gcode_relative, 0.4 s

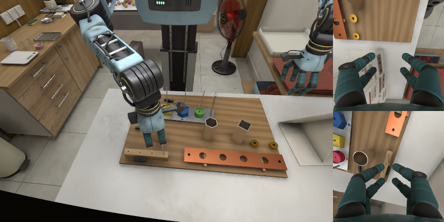R 559 3 176, -4 2 -100, 93 36 -3, 16, tips 19 -16 131, 19 16 132, -19 16 131, -19 -16 132. L 294 452 194, 0 0 -100, -100 -10 0, 55, tips 18 36 130, 19 -36 131, -19 -36 131, -19 36 131. Base. Camera 816 97 608, -63 -14 -76, -16 99 -4

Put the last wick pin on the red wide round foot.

T1 G91 G1 X-0.2 Y-0.6 Z-4.4 A0.0 B0.2 C0.0 S15.8
T2 G91 G1 X-0.4 Y0.0 Z0.2 A0.0 B0.0 C0.0 S55.8
